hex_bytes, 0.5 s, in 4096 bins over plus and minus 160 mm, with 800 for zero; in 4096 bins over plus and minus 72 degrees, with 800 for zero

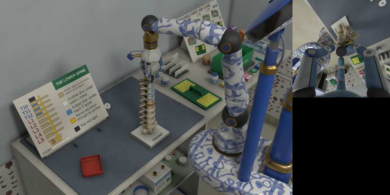R 14 935 1371, 1 100 -1, 26 0 97, 38, tips 0 -27 146, 24 14 147, -23 13 146. Base. Camera 2102, 0 61 79, 100 1 0

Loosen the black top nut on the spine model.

8058037FA7F9801E2DBE48008008007F07FA7FA800800800800800800
